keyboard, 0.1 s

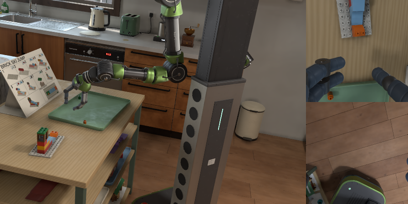R 610 716 2171, 3 100 7, 92 0 -39, 126, tips 0 -75 146, 12 74 147, -12 74 147. L -312 653 1468, -37 92 -8, -90 -34 27, 36, tips 0 29 146, 12 -24 147, -12 -25 147. Base. Camera 814, 4 38 93, 99 -12 0

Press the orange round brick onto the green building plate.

L> d6 f4 w15 e1 l3 x12 thumb 0 2 0 index 0 2 0 middle 0 4 0
